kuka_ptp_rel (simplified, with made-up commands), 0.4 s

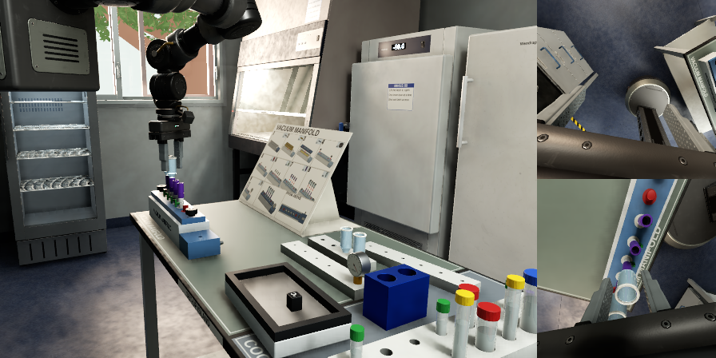R joints 91 12 -112 96 -68 -1 98, 500 -98 174, 0 0 -100, -97 24 0, 41. L joints -34 145 29 104 -59 37 145, 503 384 452, 0 0 -100, 0 -100 0, 110. Torso joints 864. Base. Camera -502 -669 362, 94 28 -20, 29 -96 0

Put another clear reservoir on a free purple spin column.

R: PTP_REL {A1 2.50, A2 0.89, A3 1.57, A4 2.30, A5 -1.85, A6 1.81, A7 1.32}
L: PTP_REL {A1 0.06, A2 -0.05, A3 0.00, A4 0.09, A5 -0.01, A6 -0.04, A7 0.03}
